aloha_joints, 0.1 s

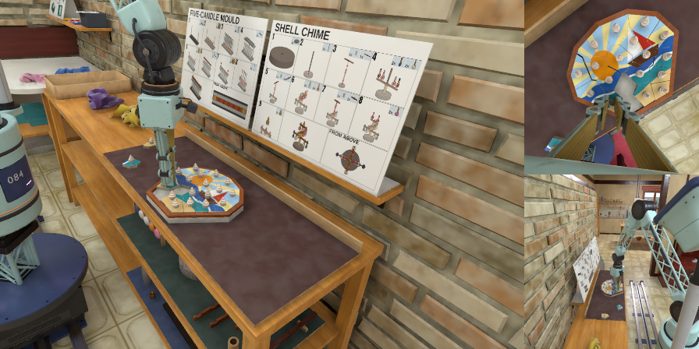R joints 8 35 119 0 26 -11, 677 -87 59, 0 0 -100, 6 -100 0, 15. Torso joints 22. Base. Camera 975 -872 522, -4 88 -48, 99 8 7
[0.134, 0.603, 2.084, 0.004, 0.455, -0.196, 0.09, 0.022, 0.000, 0.000, 0.000]

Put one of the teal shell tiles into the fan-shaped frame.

[0.133, 0.604, 2.086, 0.002, 0.451, -0.193, 0.16, 0.022, 0.000, 0.000, 0.000]
